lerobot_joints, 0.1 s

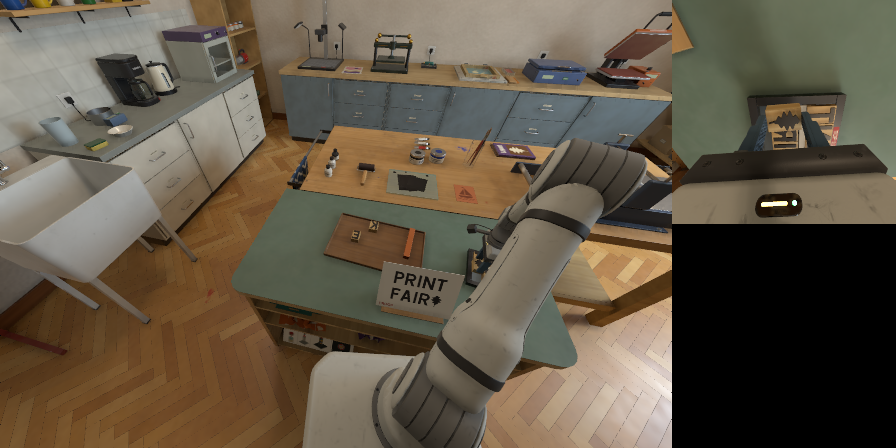R joints 37 44 100 1 36 70, 503 -335 67, 1 0 -100, 95 -30 0, 49. Torso joints 537. Base. Camera 3 154 769, 69 4 -73, 6 -100 0
{"j1.pos": 37.2, "j2.pos": 44.4, "j3.pos": 99.5, "j4.pos": 0.6, "j5.pos": 36.0, "j6.pos": 69.8, "grip.pos": 45, "t1.pos": 537.5, "forward.pos": 0.0, "left.pos": 0.0, "turn_left.pos": 0.0}

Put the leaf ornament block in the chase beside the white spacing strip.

{"j1.pos": 38.1, "j2.pos": 44.9, "j3.pos": 99.0, "j4.pos": 0.3, "j5.pos": 35.8, "j6.pos": 72.1, "grip.pos": 37, "t1.pos": 537.5, "forward.pos": 0.1, "left.pos": 0.0, "turn_left.pos": 0.0}
